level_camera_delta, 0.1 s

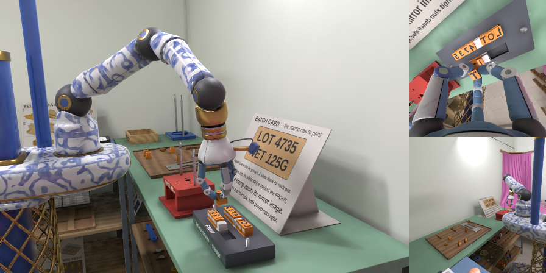R 33 301 824, 10 99 9, -66 13 -74, 15, tips 0 -18 146, 8 5 142, -16 9 146. Base. Camera 422, -1 18 98, 100 3 0

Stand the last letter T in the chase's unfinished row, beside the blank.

R502519470501511499486t500508496i499499500m508489495 B500500500
